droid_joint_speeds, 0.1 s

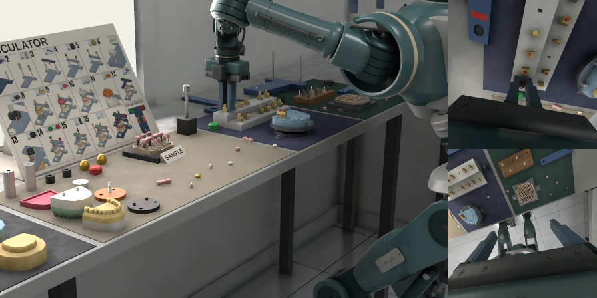R joints 143 39 -103 109 -45 97 -111, 325 -136 291, 0 0 -100, 0 -100 0, 110. L joints 116 37 -125 92 -69 71 -37, 503 210 50, 0 0 -100, -99 -13 0, 13. Torso joints 273. Base. Camera -822 1534 553, 67 -67 -31, -70 -71 0

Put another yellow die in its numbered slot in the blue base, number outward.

[0.00, 0.00, 0.00, 0.01, 0.00, 0.00, 0.00, 0.00, 0.08, 0.01, 0.04, 0.00, 0.05, 0.11, -0.02, 0.93, 0.000, 0.000, 0.000, 0.00]
